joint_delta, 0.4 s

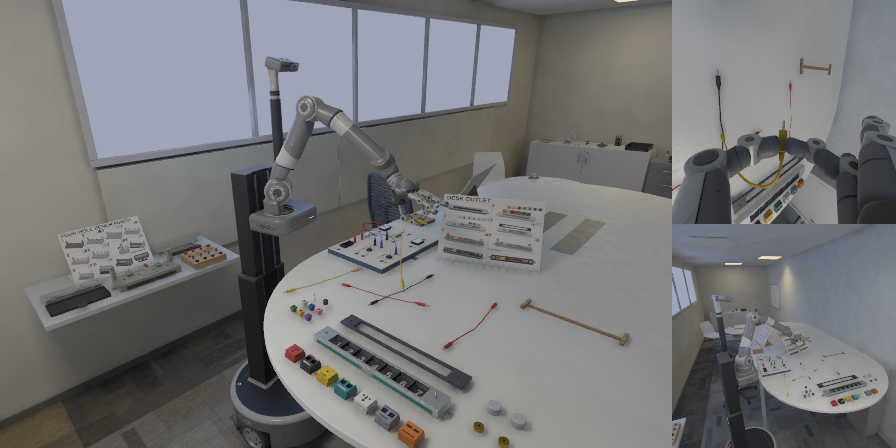R joints -33 19 -30 108 -26 16 39, 738 25 271, 68 -16 -72, 69 -21 69, 4, tips 0 -16 159, 30 107 171, 0 11 161, -30 94 177. Torso joints 972. Base. Camera 1250 -1362 798, -51 79 -35, 84 54 -2

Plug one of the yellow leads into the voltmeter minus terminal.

R510446566496431596282496t500516489i500500500m500475482r500500501 B500500500
